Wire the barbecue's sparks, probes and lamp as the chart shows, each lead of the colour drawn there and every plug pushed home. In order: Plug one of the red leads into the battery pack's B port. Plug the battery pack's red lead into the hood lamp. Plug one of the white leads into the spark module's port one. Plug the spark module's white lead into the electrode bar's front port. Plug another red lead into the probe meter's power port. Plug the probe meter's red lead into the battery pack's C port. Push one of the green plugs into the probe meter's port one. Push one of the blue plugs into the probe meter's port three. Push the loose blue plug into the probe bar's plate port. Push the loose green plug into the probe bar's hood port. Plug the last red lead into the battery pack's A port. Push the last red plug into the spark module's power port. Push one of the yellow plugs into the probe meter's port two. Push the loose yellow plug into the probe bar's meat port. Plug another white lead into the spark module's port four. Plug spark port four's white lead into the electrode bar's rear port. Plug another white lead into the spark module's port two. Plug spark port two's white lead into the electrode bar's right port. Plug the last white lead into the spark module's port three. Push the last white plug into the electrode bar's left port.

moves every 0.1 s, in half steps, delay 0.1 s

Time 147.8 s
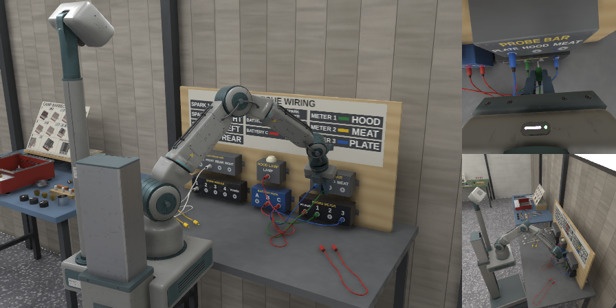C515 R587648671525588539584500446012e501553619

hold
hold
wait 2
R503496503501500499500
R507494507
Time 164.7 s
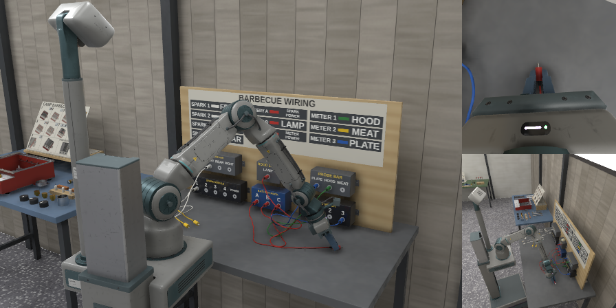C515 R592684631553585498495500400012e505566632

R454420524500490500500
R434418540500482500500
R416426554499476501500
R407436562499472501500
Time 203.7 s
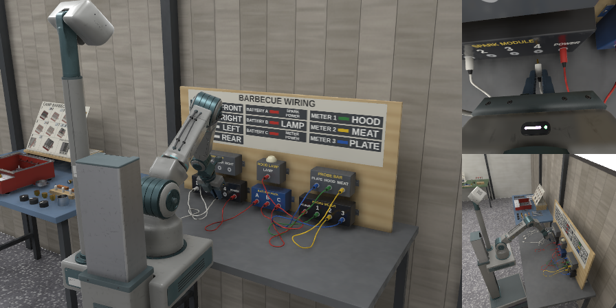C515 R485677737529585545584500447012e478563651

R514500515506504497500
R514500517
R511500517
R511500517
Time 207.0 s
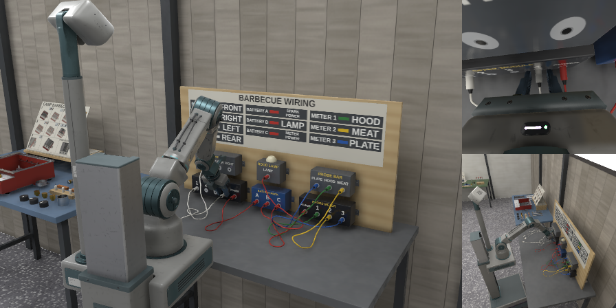C515 R491677745532582547583500444032e478567654

R474462469499486501500e502458468
R462460454499466501500e510446452
R454470445496448501500
R449484446491440503500
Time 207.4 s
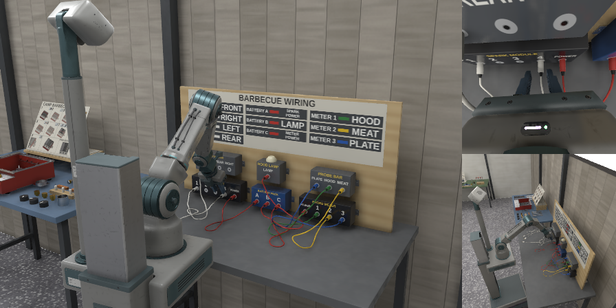C515 R485670739526583550589500454032e478559647

R452494452487438504500e558490454
R458496455484440501500e586514455
R459496456484442501500
R453494456483438499500
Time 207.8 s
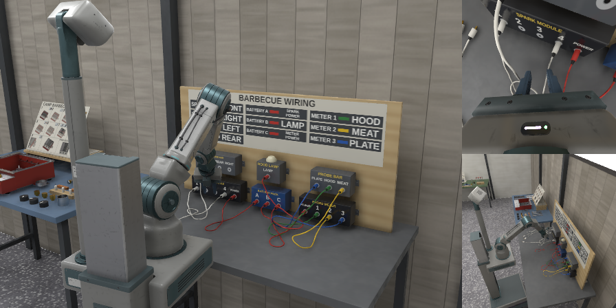C515 R475668728503587548600499496032e488555638

R449494452480432497500
R448494447480428494500
R445494444483428494500
R445496444490428495500
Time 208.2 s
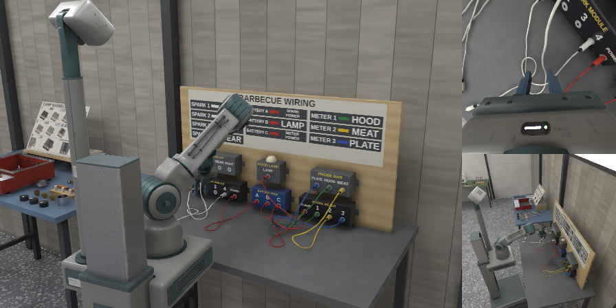C515 R465667718486593533591499542032e504564631

R448496445496428496500e536536491
R448496445500430500500e536540491
R447496446503430506500e536544491
R447496446504430510500e537554493
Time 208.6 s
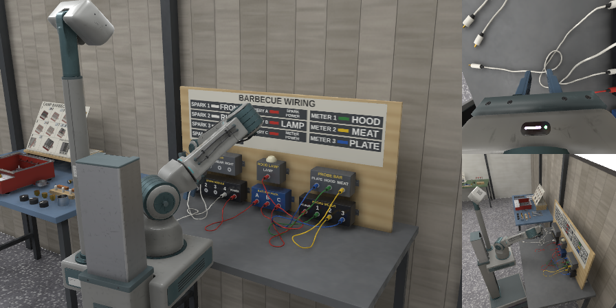C515 R453666706475595518557499582032e511571629

R447496446504428513500
R448496445504428516500
R448496447502430517500
R449496446500430514500
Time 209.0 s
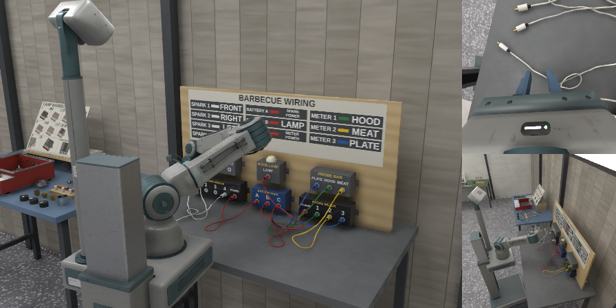C515 R442666694461592503508500600032e519583628

R447496446498428513500e496556534
R447502446497432508500e486550543
R449512449497436503500e474534549
R457522458500452500500e472522543
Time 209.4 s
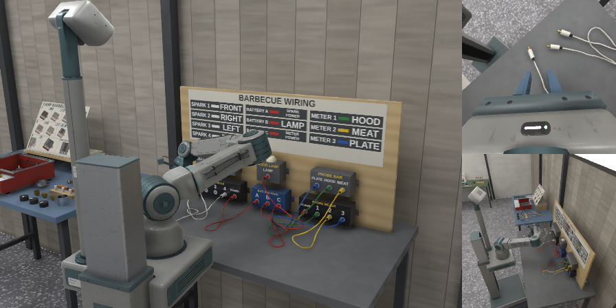C515 R431665683457588480458500591032e519595635

R470530471500472500500e481520529
R484528482500488500500e491518517
R492522491
R496514496
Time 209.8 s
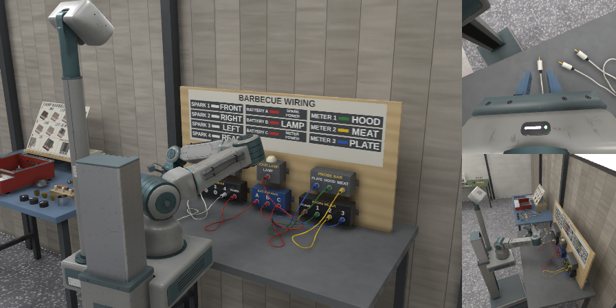C515 R424671676463588470437500577032e514599641

R499508499
R499504499
hold
hold
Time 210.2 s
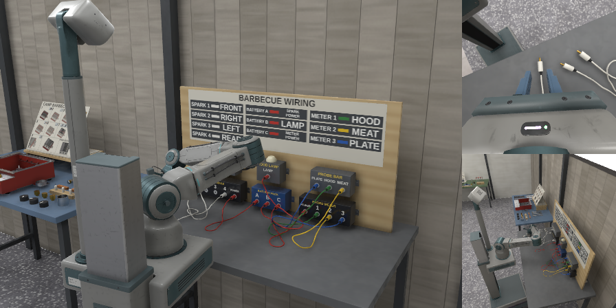C515 R423673675463588470437500577032e514600642

hold
R496516498501498499500
R489536497
R483550494
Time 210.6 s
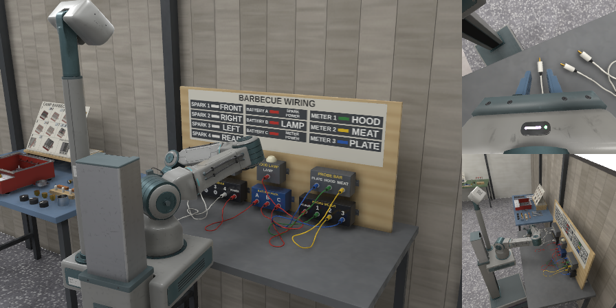C515 R422675675464588470436500577032e514600642

R483552491
R486544491e493526512
R492530494e494518508
R497516497e494512505
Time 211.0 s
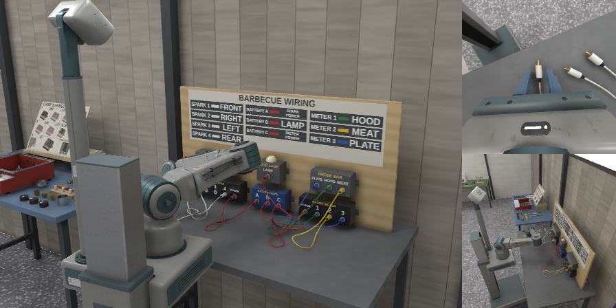C515 R419685673464588470436500577032e512605646

R499508499e497504503
Re499504501
hold
hold
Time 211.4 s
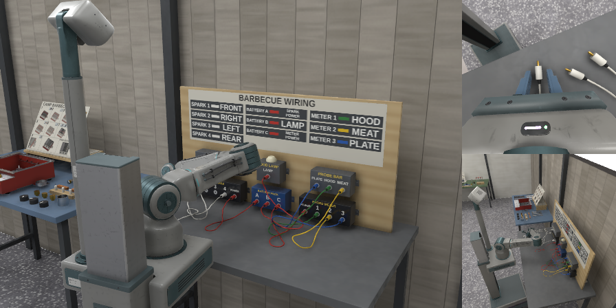C515 R419687673464588470436500577032e511607646

R500500500
R500500500500500500468
hold
hold
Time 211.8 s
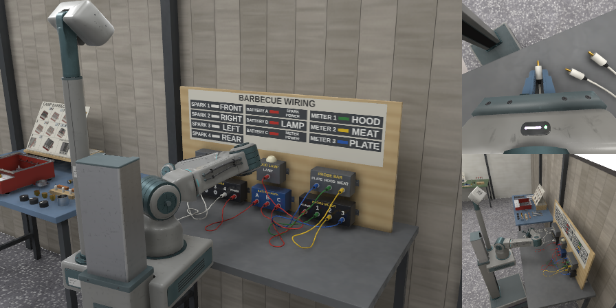C515 R419687673464588470436500577013e511607646

hold
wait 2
R504480502
R508456506500504500500
R517432515500518500500
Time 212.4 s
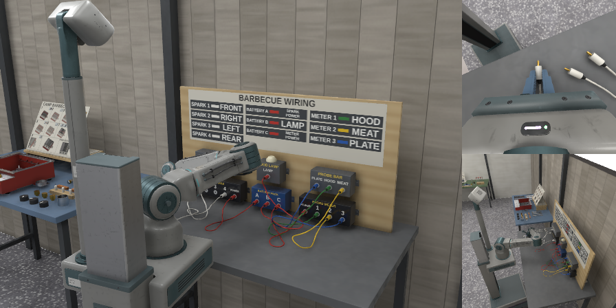C515 R419684674464588470436500577012e512606646

R523418522499534499500e525448460
R529422528499550499500e533448447
R532436531499562501500e530444442
R531446534499568501500e525442441
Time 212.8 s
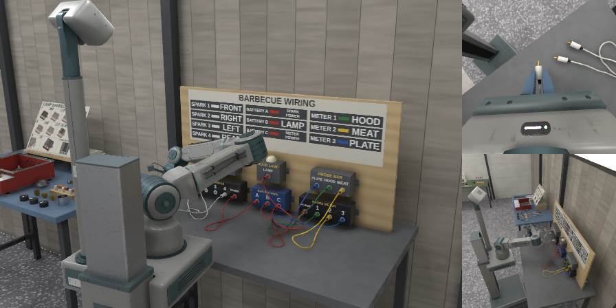C515 R425668679457589482461500592012e516595638

R533450535500568500500e515436442
R533456538500568500500
R536462538499568501500
R538470541499568501500
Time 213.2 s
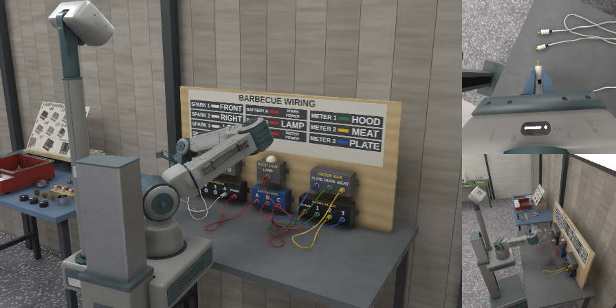C515 R432658687454589505511500599012e519582626

R541476544500568500500
R542484548500568500500e463422475
R544490549500568500500e451424486
R548496551500570500500e436420497
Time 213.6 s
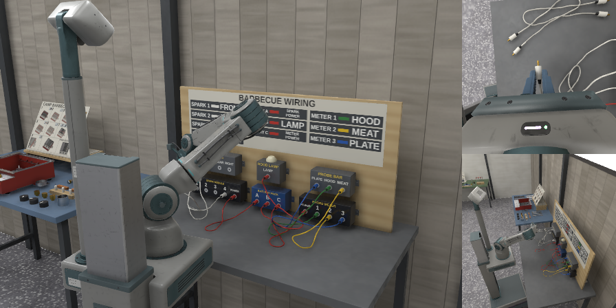C515 R441654696462588527558501582012e514565618

R548500551500570500500e418418506
R548500551500570500500
R548498551499568499500
R548492551499568499500
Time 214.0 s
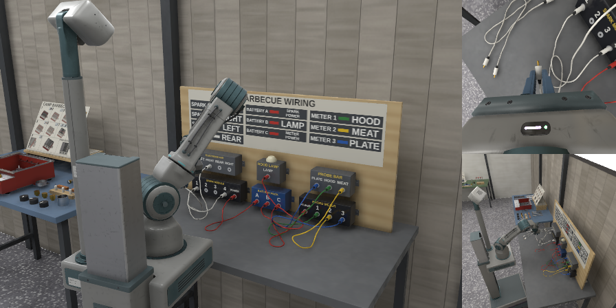C515 R451653707480588542590500543012e498549619

R548490551500570500500e406462528
R548486551500570500500e418476530
R549482550499570499500
R548478551499570499500
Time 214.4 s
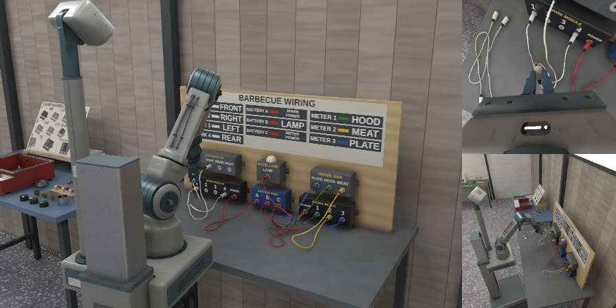C515 R462650718503588547600500494012e479541625

R549478553500568500500
R553486563500554500500
R554494570500538500500
R545502562500520500500e518542543
